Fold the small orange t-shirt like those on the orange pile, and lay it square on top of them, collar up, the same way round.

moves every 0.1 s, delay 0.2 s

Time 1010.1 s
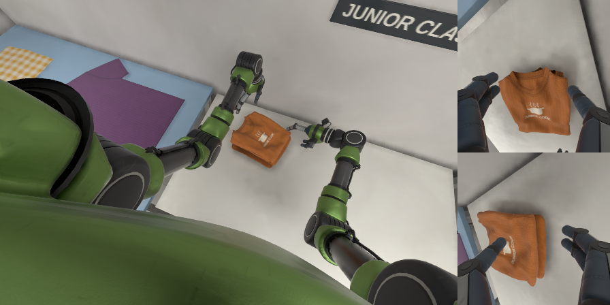C565 R578693361465585539575551457089t500446646i512553647m488552647e570648255 L520679395480597485577525559109t500564646i512437646m488438647e478636318

R495513505504501506500
R495513505505501506500t500496500i500504500m500504500
R494513505505501506500
R493513506505501505500t500497500i500503500m500503500
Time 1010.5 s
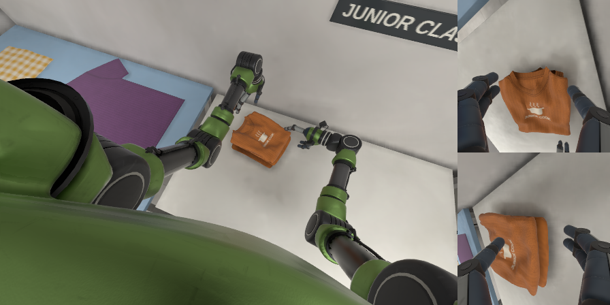C565 R577697363460581543571557459095t500443646i512555647m488556647e570647256 L520679395480597485577525559109t500564646i512437646m488438647e478636318

R492512507505501505500
R491511507504501504500
R490509507503501503500
R489508507502500502500
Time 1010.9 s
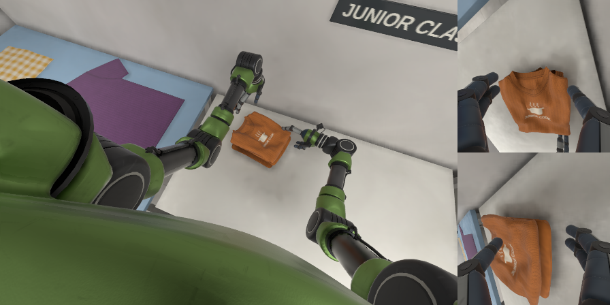C566 R573704361456576548567564461101t500440646i512558647m488559647e569650254 L518682391480597485577525559109t500564646i512437646m488438647e476639314

R488505507
R489503506
R491501504
R494500502
